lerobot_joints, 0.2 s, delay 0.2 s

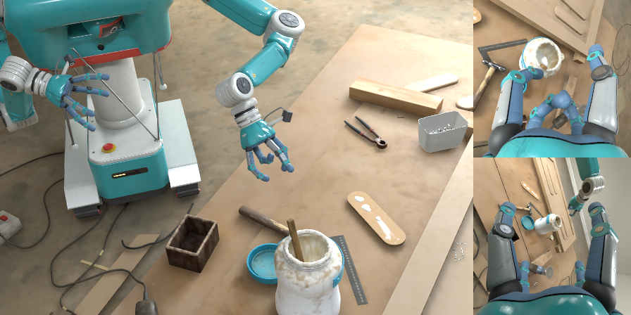R joints 30 3 -12 142 45 -87 49, 406 -18 556, 32 86 -39, 94 -23 25, 126, tips 0 -73 123, 72 0 123, 0 72 123, -72 0 123. L joints 64 60 -41 99 29 -78 -106, 673 365 446, 59 27 -76, 69 32 65, 42, tips 0 73 123, 27 0 123, 0 17 79, -26 0 123. Torso joints 26. Camera 1650 125 1330, -76 12 -64, 22 97 -8
{"right_j1.pos": 29.8, "right_j2.pos": 3.1, "right_j3.pos": -12.5, "right_j4.pos": 142.3, "right_j5.pos": 45.1, "right_j6.pos": -87.2, "right_j7.pos": 49.2, "right_grip.pos": 100, "right_thumb_x.pos": 0.0, "right_thumb_y.pos": -72.5, "right_thumb_z.pos": 123.2, "right_index_x.pos": 72.4, "right_index_y.pos": 0.0, "right_index_z.pos": 123.3, "right_middle_x.pos": 0.0, "right_middle_y.pos": 72.4, "right_middle_z.pos": 123.3, "right_ring_x.pos": -72.4, "right_ring_y.pos": 0.0, "right_ring_z.pos": 123.3, "left_j1.pos": 63.7, "left_j2.pos": 59.8, "left_j3.pos": -40.9, "left_j4.pos": 98.7, "left_j5.pos": 28.8, "left_j6.pos": -77.9, "left_j7.pos": -106.3, "left_grip.pos": 34, "left_thumb_x.pos": 0.0, "left_thumb_y.pos": 72.9, "left_thumb_z.pos": 123.1, "left_index_x.pos": 26.6, "left_index_y.pos": 0.0, "left_index_z.pos": 123.3, "left_middle_x.pos": 0.0, "left_middle_y.pos": 17.1, "left_middle_z.pos": 78.9, "left_ring_x.pos": -26.5, "left_ring_y.pos": 0.0, "left_ring_z.pos": 122.8, "t1.pos": 25.9}

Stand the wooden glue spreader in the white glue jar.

{"done": true}
